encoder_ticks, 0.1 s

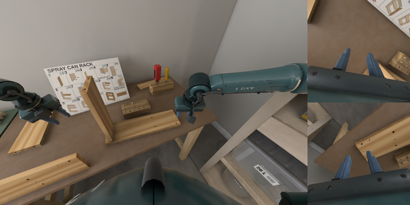R joints 106 40 -112 118 -99 72 79, 442 -144 137, 25 -1 -97, 0 100 -1, 40. L joints 84 87 -88 107 -91 71 -117, 424 436 132, 25 -10 -96, 65 -72 24, 43. Torso joints 360. Base. Head 0 42. Camera 113 0 514, 74 0 -67, 0 -100 0
3252,2508,778,3387,917,2863,2941,40,3006,3043,1046,3266,1013,2855,714,43,360,0,0,2048,2047,2527

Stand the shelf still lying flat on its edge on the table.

3252,2508,778,3386,917,2864,2941,40,2981,3040,1045,3159,1019,2872,725,78,360,0,0,2048,2048,2527
